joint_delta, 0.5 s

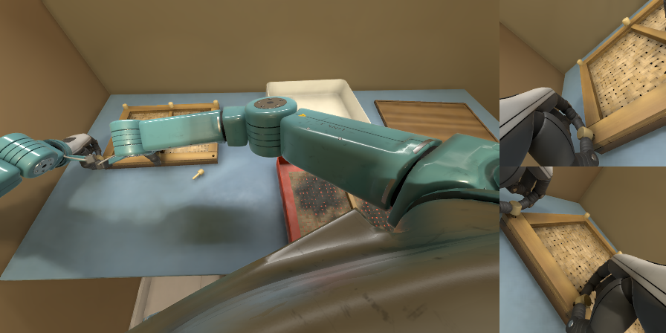R joints 76 -7 -87 63 31 -78 83, 568 78 36, 1 0 -100, 99 -12 1, 5, tips 18 32 106, 18 60 108, 6 45 63. L joints 78 43 -87 83 43 -46 50, 635 248 39, 10 3 -99, -99 12 -9, 4, tips 18 -33 106, 19 -59 108, 6 -45 63. Torso joints 293. Base. Head -26 57. Camera 132 -31 515, 49 -23 -84, -44 -90 0

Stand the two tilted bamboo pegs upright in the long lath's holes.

R491496494488498509500495t501517491i504481488m500500500 L489493496487493507503496t503481490i504520488m500500500 T499 B500500500
